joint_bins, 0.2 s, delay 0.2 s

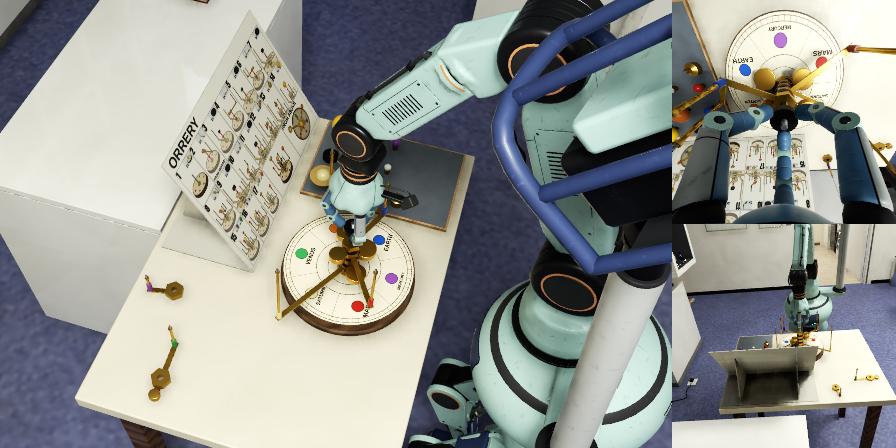R joints 7 9 130 1 33 -68, 335 -41 171, 0 0 -100, 49 87 0, 29, tips 0 -23 145, 20 11 145, -20 11 145. Torso joints 277. Base. Camera 113 698 1265, 19 -54 -82, -92 -38 4

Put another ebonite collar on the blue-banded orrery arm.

128 134 131 128 118 128 26 128 128 128 128 128 128 128 128 128 128 128 128 128
